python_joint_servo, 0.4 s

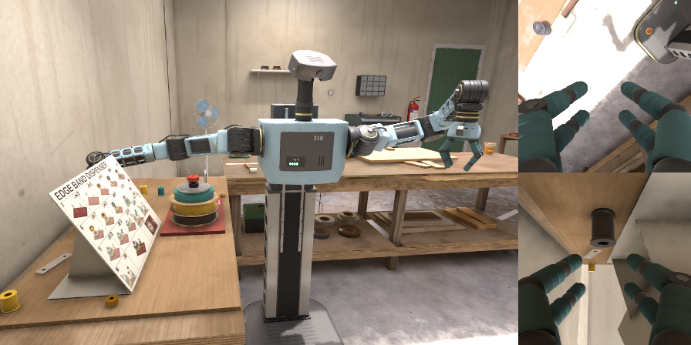R joints 106 128 -106 48 -40 79 -3, 142 -756 913, 81 6 -59, -7 100 0, 46, tips 19 -31 131, 19 31 131, -19 31 131, -19 -31 131. L joints 50 100 -19 113 -70 115 -117, 320 431 1104, 0 0 -100, -75 -66 0, 34, tips 19 25 131, 19 -26 131, -19 -26 131, -19 25 131. Torso joints 652. Base. Camera 1178 -317 1322, -96 13 -26, 13 99 2
right.servo_j([1.851, 2.229, -1.847, 0.830, -0.707, 1.375, -0.050])
right.gripper.move(0.046)
right.move_thumb(0.019, -0.031, 0.131)
right.move_index(0.019, 0.031, 0.131)
right.move_middle(-0.019, 0.031, 0.131)
right.move_ring(-0.019, -0.031, 0.131)
left.servo_j([0.874, 1.742, -0.337, 1.976, -1.228, 2.012, -2.044])
left.gripper.move(0.034)
left.move_thumb(0.019, 0.025, 0.131)
left.move_index(0.019, -0.026, 0.131)
left.move_middle(-0.019, -0.026, 0.131)
left.move_ring(-0.019, 0.025, 0.131)
torso.move(0.652)
base.move(0.000, 0.000, 0.000)

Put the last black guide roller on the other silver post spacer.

right.servo_j([1.933, 2.198, -1.942, 0.791, -0.705, 1.341, -0.083])
left.move_thumb(0.019, 0.024, 0.130)
left.move_index(0.019, -0.025, 0.131)
